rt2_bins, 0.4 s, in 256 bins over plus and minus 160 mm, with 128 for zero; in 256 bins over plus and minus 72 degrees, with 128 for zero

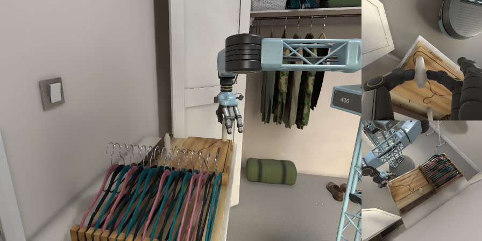R 413 -520 120, 1 5 -100, -9 100 5, 20, tips 0 -25 157, 30 95 176, 0 18 159, -30 95 176. Base. Camera 948 653 541, -23 -93 -30, -97 25 -1

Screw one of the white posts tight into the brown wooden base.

0 128 128 128 128 128 135 216 128 121 130 128 128 128 128 138 132 128 128 128 128 128 128
